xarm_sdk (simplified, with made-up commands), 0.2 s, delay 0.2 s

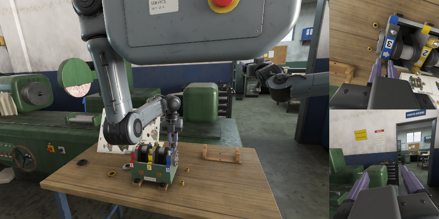R 535 -207 1333, 97 16 19, 14 -98 10, 80. L 349 147 971, 0 0 -100, -6 100 0, 16. Base. Camera -401 -48 1370, 92 28 -28, 28 -96 -5
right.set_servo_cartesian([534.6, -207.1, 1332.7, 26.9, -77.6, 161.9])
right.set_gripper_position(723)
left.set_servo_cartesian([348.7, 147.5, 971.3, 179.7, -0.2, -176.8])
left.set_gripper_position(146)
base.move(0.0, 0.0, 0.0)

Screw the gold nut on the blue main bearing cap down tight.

right.set_servo_cartesian([534.8, -206.7, 1332.9, 26.8, -77.6, 162.1])
left.set_servo_cartesian([349.8, 148.3, 971.2, 179.9, -0.4, -223.6])
left.set_gripper_position(2)
base.move(0.0, -0.1, 0.0)
